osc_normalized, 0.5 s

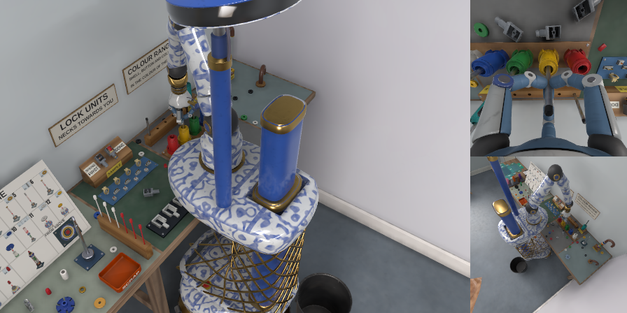R 368 -143 129, 0 0 -100, 50 87 0, 4, tips 0 -11 130, 9 5 131, -8 5 131. Base. Camera -625 876 1376, 40 -56 -72, -81 -58 0

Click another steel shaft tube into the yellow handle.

[0.008, -0.003, 0.047, -0.004, -0.010, 0.000, 0.98, 0.000, 0.000, 0.000, 0.000, 0.000, 0.000, 0.000, 0.000, 0.000, 0.000, 0.000, 0.000]
